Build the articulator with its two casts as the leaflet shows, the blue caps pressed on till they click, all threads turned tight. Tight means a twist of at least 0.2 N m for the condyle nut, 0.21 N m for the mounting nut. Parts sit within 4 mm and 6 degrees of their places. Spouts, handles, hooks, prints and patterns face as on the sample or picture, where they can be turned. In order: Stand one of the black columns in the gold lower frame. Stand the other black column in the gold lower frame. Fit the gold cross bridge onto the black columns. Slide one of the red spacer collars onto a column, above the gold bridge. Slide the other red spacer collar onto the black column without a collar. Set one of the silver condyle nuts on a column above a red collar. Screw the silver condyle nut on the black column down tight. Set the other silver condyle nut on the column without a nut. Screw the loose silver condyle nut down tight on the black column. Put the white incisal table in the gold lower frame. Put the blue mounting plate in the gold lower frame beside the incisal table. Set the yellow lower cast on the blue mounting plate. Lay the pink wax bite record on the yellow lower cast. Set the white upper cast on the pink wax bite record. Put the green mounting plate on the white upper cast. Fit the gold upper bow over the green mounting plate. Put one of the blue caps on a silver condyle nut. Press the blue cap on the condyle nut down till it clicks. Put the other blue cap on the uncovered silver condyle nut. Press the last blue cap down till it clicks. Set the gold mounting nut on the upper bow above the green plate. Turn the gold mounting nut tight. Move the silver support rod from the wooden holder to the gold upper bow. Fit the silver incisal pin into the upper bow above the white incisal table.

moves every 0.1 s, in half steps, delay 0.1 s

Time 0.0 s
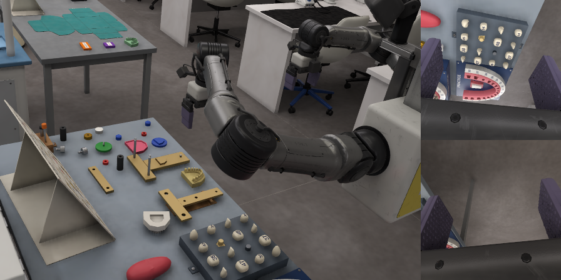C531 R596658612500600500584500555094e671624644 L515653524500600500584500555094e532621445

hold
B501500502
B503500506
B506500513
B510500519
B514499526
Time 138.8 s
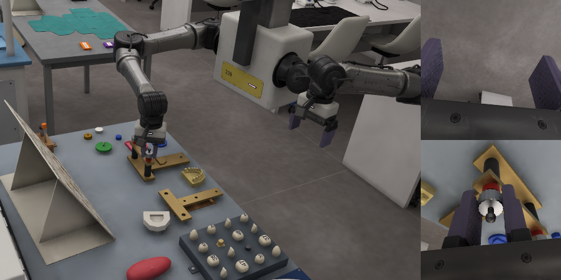C531 R478713566500600500400500506025e447654641 L586653520500600500432500574094e661621550

R500500500500608500500
R500500500500610500500
R500500500500610500500
R500500500500610500500
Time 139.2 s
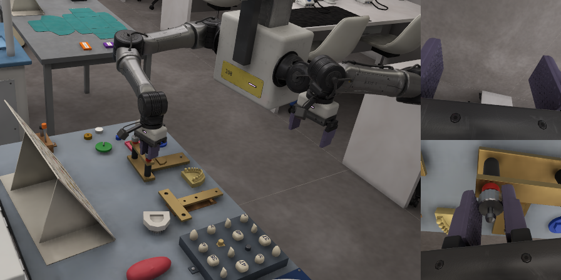C531 R478713566500600500431500572025e447654641 L586653520500600500432500574094e661621550

R500500500500610500500
R500500500500610500500
R500500500500610500500
R500500500500612500500
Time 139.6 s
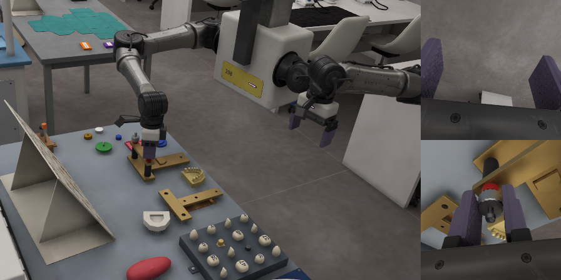C531 R478713566500600500502500600025e447654641 L586653520500600500432500574094e661621550

R500500500500610500500e500494500
R500500500500610500500
R500500500500610500500
R500500500500610498500
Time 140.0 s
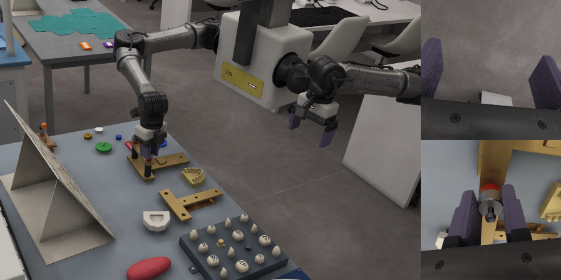C531 R478713566499600500572501569025e447653641 L586653520500600500432500574094e661621550

R500500500500610498500
R500500500500610500500
R500500500500608500500
R500500500500610498500
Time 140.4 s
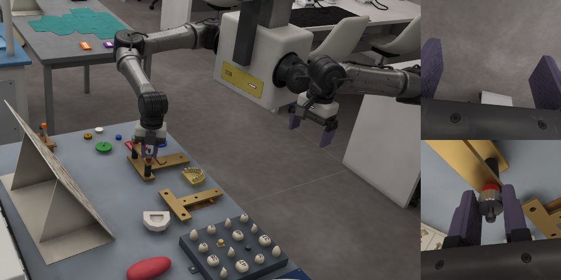C531 R478713566499600500600501498025e447654641 L586653520500600500432500574094e661621550

R500500500500610498500
R500500500500610498500
R500500500500610498500e500492500
R500500500500610500500
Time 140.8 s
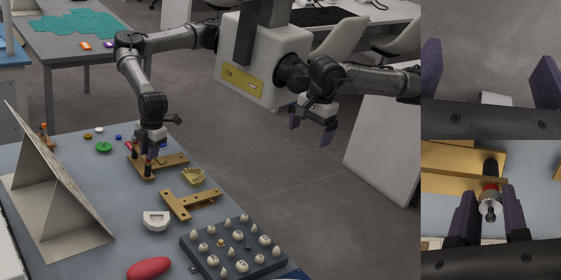C531 R477713566500600500570500428025e447654641 L586653520500600500432500574094e661621550

R500502500500610500500
R500502500500610500500
R500502500500610500500
R500502500500608500500
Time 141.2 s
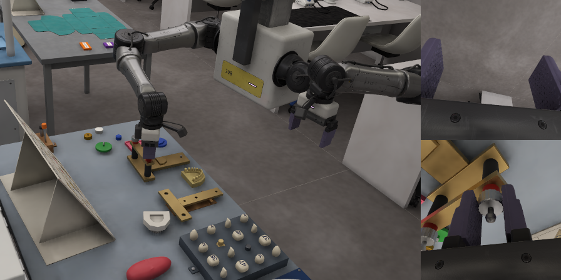C531 R477713566500600500499500400025e447653641 L586653520500600500432500574094e661621550

R500502500500600500500
R500502500500584500500
R500502500500552500500
hold
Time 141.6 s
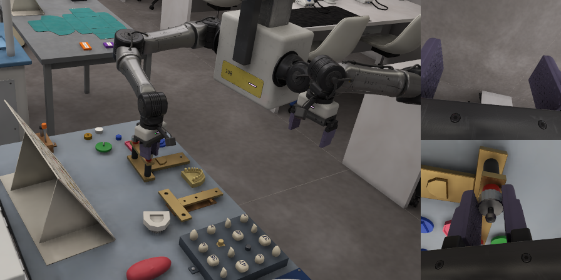C531 R478713566500600500431500427025e447653641 L586653520500600500432500574094e661621550

hold
hold
R500500500500500500510
hold
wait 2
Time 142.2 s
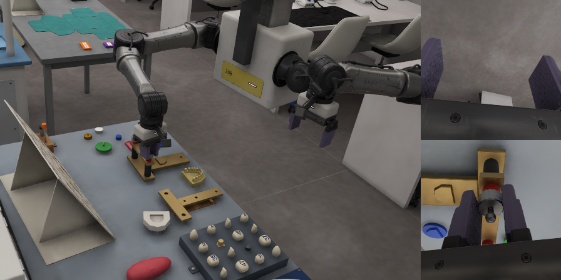C531 R478713566500600500428500430025e447653641 L586653520500600500432500574094e661621550

hold
hold
R500500500500482500500
R500500500500450500500
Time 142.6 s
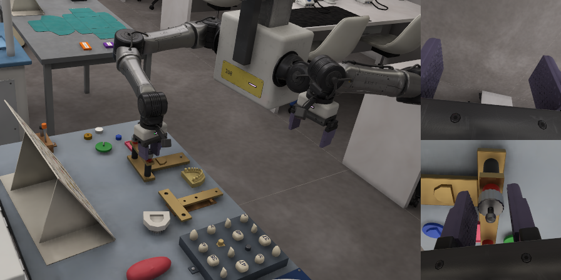C531 R477713566500600500429500430035e447653641 L586653520500600500432500574094e661621550

R500500500500422500500
R500500500500402500500
R500500500500394500500
R500500500500390500500
